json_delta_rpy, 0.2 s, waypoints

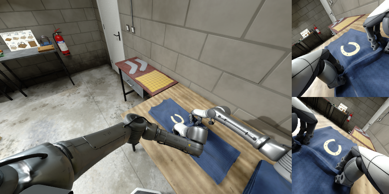R 651 -290 20, -5 6 -100, 66 75 2, 12, tips 14 25 135, 25 52 135, 7 55 136, -11 52 131. L 540 -178 20, 7 -6 -100, -76 -65 -2, 9, tips 15 -29 135, 25 -53 135, 7 -56 136, -11 -52 131. Base. Head 7 44. Camera 135 9 740, 72 9 -69, 13 -99 0

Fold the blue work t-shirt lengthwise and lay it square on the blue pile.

{"right": {"position": {"x": -1.2, "y": -0.7, "z": -5.5}, "rotation": {"roll": 0.2, "pitch": 0.1, "yaw": 0.0}, "grip": 0.00, "thumb": {"thumb_x": 3.0, "thumb_y": 23.5, "thumb_z": -6.0}, "index": {"index_x": -2.5, "index_y": -9.5, "index_z": -4.0}, "middle": {"middle_x": -1.1, "middle_y": -4.5, "middle_z": -3.0}, "ring": {"ring_x": 0.0, "ring_y": -0.6, "ring_z": -0.2}}, "left": {"position": {"x": -0.8, "y": -0.9, "z": -3.5}, "grip": 0.00, "thumb": {"thumb_x": 3.0, "thumb_y": -22.5, "thumb_z": -7.0}, "index": {"index_x": -2.5, "index_y": 9.5, "index_z": -4.0}, "middle": {"middle_x": -0.5, "middle_y": 4.9, "middle_z": -3.6}, "ring": {"ring_x": 0.0, "ring_y": -0.2, "ring_z": 0.2}}, "base": {"forward": 0.0, "left": 0.1, "turn_left": 0.0}}
